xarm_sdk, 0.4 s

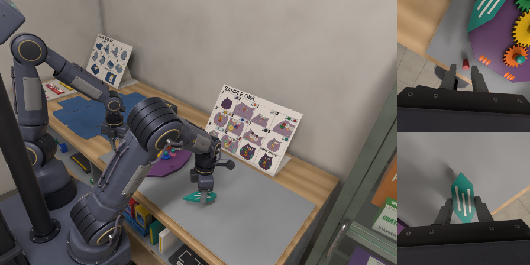R 411 -275 80, 0 0 -100, -64 -77 0, 42. L 350 155 89, 0 1 -100, 50 -86 -1, 29. Base. Camera -141 -694 799, 65 53 -55, 67 -74 7
right.set_servo_cartesian([411.4, -275.3, 79.8, -179.9, 0.0, -39.8])
right.set_gripper_position(326)
left.set_servo_cartesian([350.3, 154.5, 89.4, -179.6, -0.5, 30.2])
left.set_gripper_position(222)
base.move(0.0, 0.0, 0.0)

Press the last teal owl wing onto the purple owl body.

right.set_servo_cartesian([438.5, -189.0, 80.3, -179.7, 0.0, -23.1])
right.set_gripper_position(250)
left.set_servo_cartesian([344.6, 143.1, 74.1, -179.8, -0.1, 30.2])
base.move(0.0, -0.1, 0.0)
